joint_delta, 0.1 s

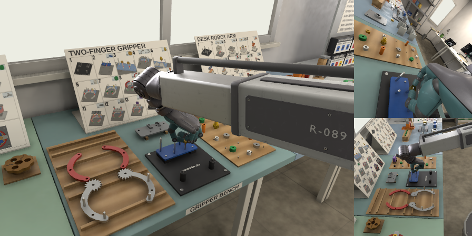R joints -10 78 198 -27 -103 131, 659 19 45, 0 0 -100, -52 -86 0, 0, tips 18 35 104, 19 61 104, 7 33 75, -8 29 68, -17 30 60. Torso joints 637. Base. Camera 83 401 510, 75 -45 -48, -49 -87 5

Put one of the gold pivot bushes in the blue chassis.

R500496502501504502500t500503498i500497499m500500500r500500498l501500502 B500500500
